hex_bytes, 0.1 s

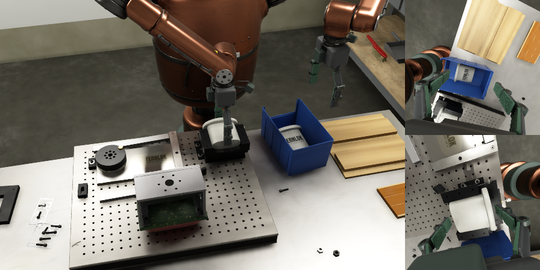R 57 973 1098, 1 100 -6, -18 6 98, 120. L 375 854 1141, 0 100 0, 32 0 -95, 119. Camera 1061, -1 67 74, 100 1 0

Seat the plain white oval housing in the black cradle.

8287FA6E7800800800217800800800800800800231
